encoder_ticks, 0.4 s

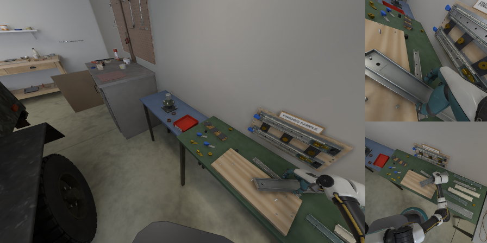R joints 7 48 84 64 -58 -19, 463 -479 41, 0 10 -100, 98 20 2, 61, tips 15 8 124, 23 85 125, 6 85 126, -10 40 66, -22 39 59. Torso joints 445. Base. Camera 75 11 698, 75 16 -64, 20 -98 0
2123,2589,3006,2772,1393,1836,61,15,8,124,23,85,125,6,85,126,-10,40,66,-22,39,59,445,0,0,2048

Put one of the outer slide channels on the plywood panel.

2127,2580,2995,2767,1396,1826,60,15,11,124,23,83,125,6,82,126,-10,40,66,-21,39,59,445,0,0,2048
